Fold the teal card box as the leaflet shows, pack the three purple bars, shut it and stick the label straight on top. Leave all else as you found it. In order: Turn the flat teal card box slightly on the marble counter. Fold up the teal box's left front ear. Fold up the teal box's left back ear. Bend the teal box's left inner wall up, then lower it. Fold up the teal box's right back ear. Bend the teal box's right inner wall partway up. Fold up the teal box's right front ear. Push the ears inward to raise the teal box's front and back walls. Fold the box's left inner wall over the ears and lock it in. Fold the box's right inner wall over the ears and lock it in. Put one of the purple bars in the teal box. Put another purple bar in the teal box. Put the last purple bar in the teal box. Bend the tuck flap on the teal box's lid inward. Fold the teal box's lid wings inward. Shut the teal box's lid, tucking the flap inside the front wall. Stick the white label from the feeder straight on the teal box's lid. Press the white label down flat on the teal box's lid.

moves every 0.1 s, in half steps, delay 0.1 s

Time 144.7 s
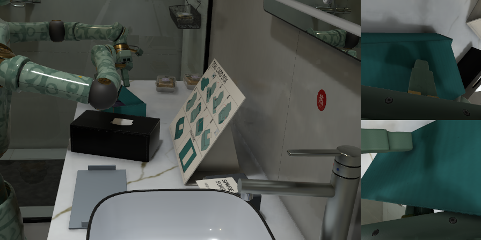C522 R438646682504581558546551427000e445612580 L453642689522584451533446422000e374601744

L490516497
hold
L493512496
R501498498500498500500
R488498490500488500500 L495510496
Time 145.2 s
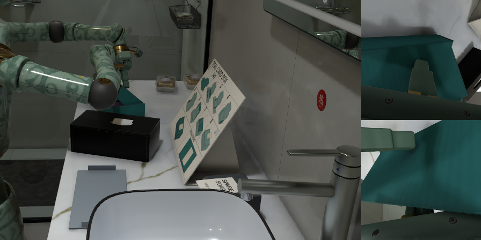C522 R438646682504581559547551427000e445612580 L453643689522584451533446422000e374601744

R474494482500480500500 L497508497
R465492475500480500500 L497504497
R462490472500486500510
R459486467499494502507
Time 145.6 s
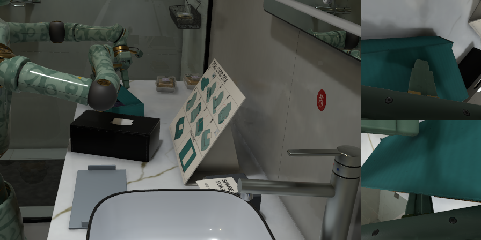C522 R432645679497581559555551434000e445612576 L453643689521585451533447422000e375601743

R459478463497498503508
R467468449493500508500
R479458436492500514528
R510456430491498518500
